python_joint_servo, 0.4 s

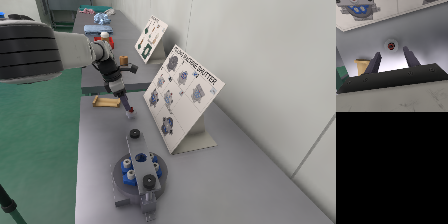R joints -5 103 -105 103 -101 69 83, 597 444 78, 30 16 -94, 49 -87 0, 62. Torso joints 686. Base. Camera 858 -194 503, -11 82 -56, 98 19 8
arm.servo_j([-0.089, 1.804, -1.835, 1.806, -1.757, 1.203, 1.444])
arm.gripper.move(0.062)
torso.move(0.686)
base.move(0.000, 0.000, 0.000)

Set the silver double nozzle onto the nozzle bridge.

arm.servo_j([-0.116, 1.747, -1.886, 1.748, -1.809, 1.162, 1.428])
